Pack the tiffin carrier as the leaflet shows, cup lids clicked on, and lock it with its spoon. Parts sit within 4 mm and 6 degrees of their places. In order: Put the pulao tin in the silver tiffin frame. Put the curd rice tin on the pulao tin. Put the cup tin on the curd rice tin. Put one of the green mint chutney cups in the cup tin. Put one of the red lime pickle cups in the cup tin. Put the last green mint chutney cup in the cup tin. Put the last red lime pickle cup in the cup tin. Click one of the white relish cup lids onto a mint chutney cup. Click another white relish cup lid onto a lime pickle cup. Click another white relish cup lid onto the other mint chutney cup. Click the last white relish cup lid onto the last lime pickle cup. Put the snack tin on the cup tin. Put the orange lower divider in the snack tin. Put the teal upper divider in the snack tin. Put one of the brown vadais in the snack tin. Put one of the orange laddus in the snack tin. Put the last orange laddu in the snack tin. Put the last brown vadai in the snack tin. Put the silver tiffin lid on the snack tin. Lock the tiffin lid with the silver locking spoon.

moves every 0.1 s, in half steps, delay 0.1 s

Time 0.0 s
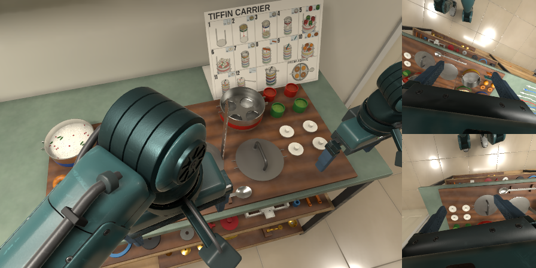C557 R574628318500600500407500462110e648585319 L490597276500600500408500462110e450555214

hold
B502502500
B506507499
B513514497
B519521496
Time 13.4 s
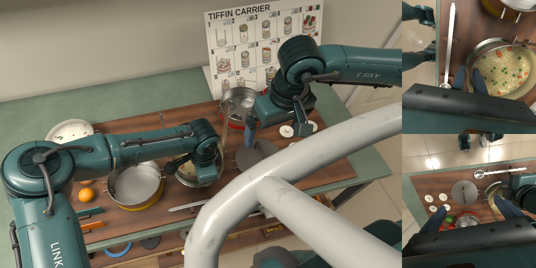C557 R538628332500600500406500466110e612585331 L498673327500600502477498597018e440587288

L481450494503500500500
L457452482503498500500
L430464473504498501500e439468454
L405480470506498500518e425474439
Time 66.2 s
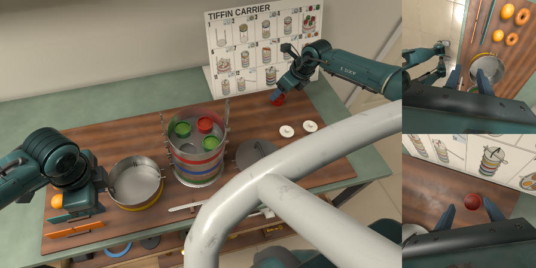C557 R566673406479595523573499568066e612602331 L440642300500600501477499597036e403571236

hold
hold
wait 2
R501514501
R501528501500500500491
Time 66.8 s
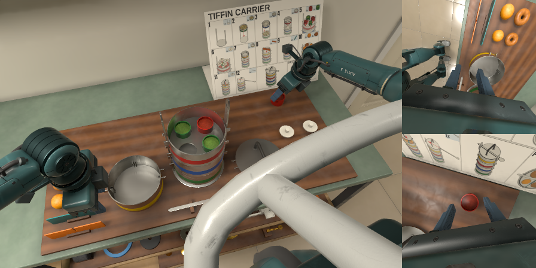C557 R566674407479595523574499567066e612603331 L440642300500600501477499597036e403571236

R500532500
R499524499500500500474
R499514499
hold
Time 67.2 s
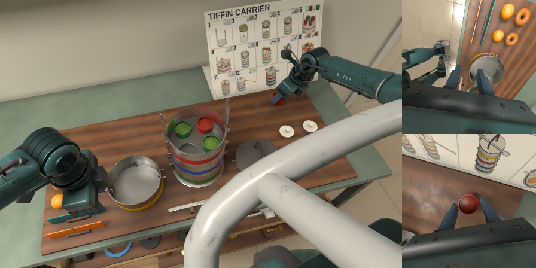C557 R567680407479595523574500567045e611605331 L440642300500600501477499597036e403571236

hold
R500500500
R497484497500498500492
R490464493500494500500
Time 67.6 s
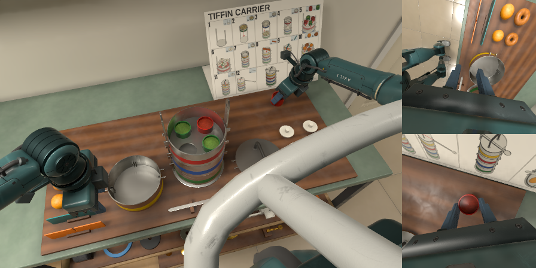C557 R566679407479595523573499568044e611605331 L440642300500600501477499597036e403571236

R471440481501482499500
R451428468500470500500
R432428456500460500500
R422430449500452500500
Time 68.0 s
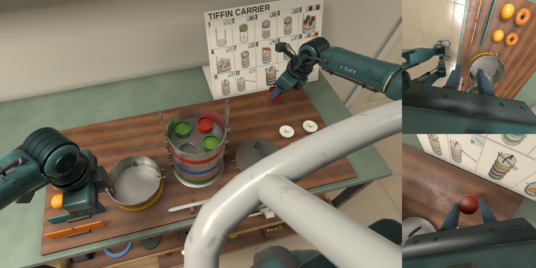C557 R557665400475595519558499581044e613599331 L440642300500600501477499597036e403571236

R417434445500450500500e483468509 Le500500500
R416436444497450500500
R416436444497448500500
R416436447499448501500
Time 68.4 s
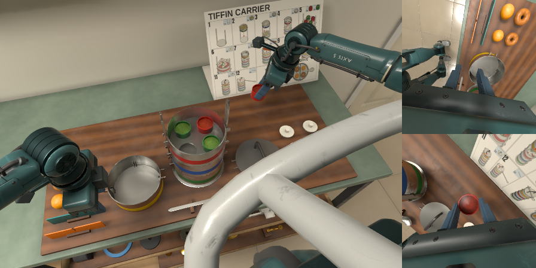C557 R538651388470595508524499597044e608593333 L440642300500600501477499597036e403571236

R416436447500450500500
R417438445500450500500
R416436444500448500500
R419442444500448500500
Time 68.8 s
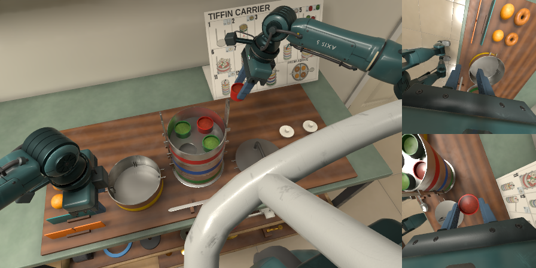C557 R520637377470595497486499599044e598588335 L440642300500600501477499597036e403571236

R417446440499448501500
R417454434499448501500
R421470424500446500500
R426486415500446500500e439488498
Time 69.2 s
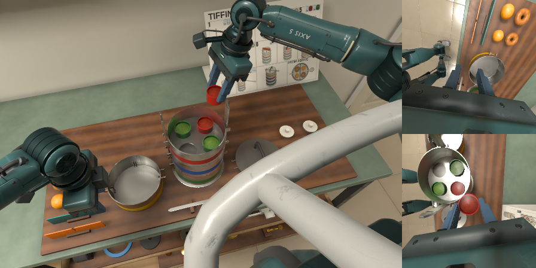C557 R503628362473595485449499586044e583585337 L440642300500600501477499597036e403571236

R438500408500448500500
R452506407500452500500
R464512418500460500500
R473516435500468500500
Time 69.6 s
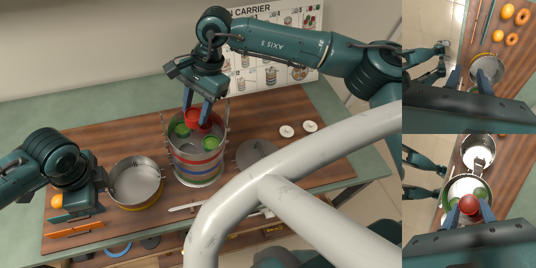C557 R492629343480595477422499562044e574584336 L440642300500600501477499597036e403571236

R483516454499476501500
R489512471499484501500
R494506486
hold
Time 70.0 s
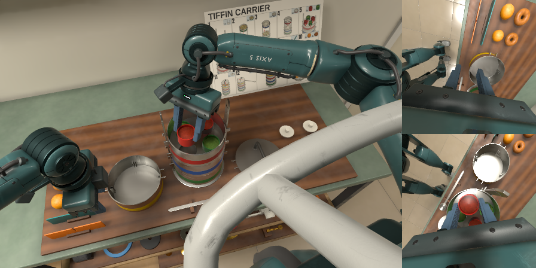C557 R489631336483595475415499552044e571586336 L440642300500600501477499597036e403571236

hold
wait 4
R500514500
R500528500
R501540499
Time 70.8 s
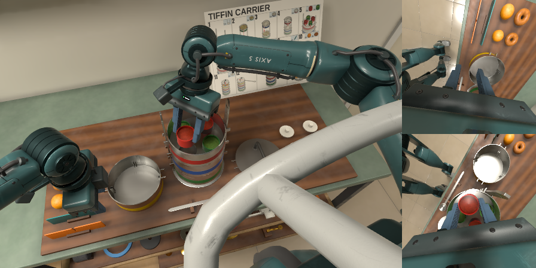C557 R489633336483595475415499552044e571587336 L440642300500600501477499597036e403571236

R500542500
R500540500
R500536500
R500528500
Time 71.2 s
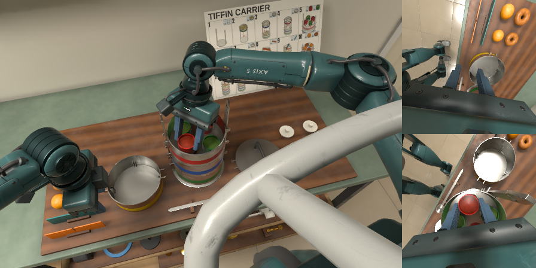C557 R489642336483595475415499552044e571592336 L440642300500600501477499597036e403571236

R500522500
R500516503
R499514501
R500508500
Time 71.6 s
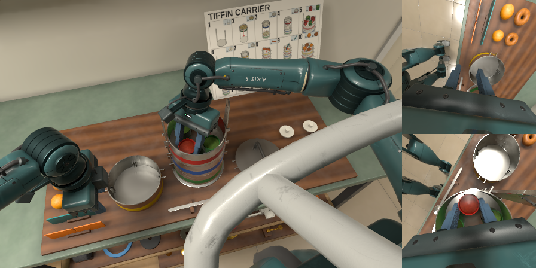C557 R489647336483595475415499552044e571594336 L440642300500600501477499597036e403571236

hold
hold
R500504500499500499510
R500504500499500499508
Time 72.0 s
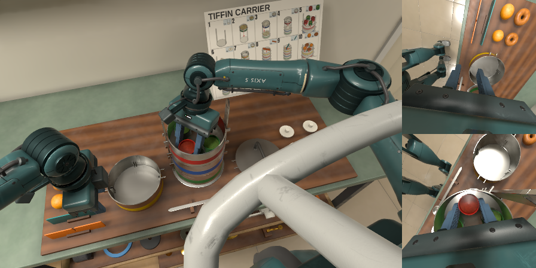C557 R489647336483595474415499552049e571594336 L440642300500600501477499597036e403571236

hold
hold
R500488500
R500470500501500501500
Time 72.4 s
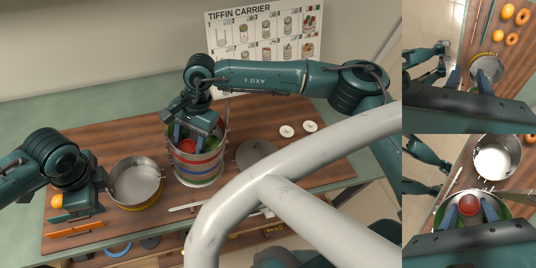C557 R489647336484595474415500552052e571594336 L440642300500600501477499597036e403571236

R500454500
R503446500
R517442496501506499500
R539444490503518497500
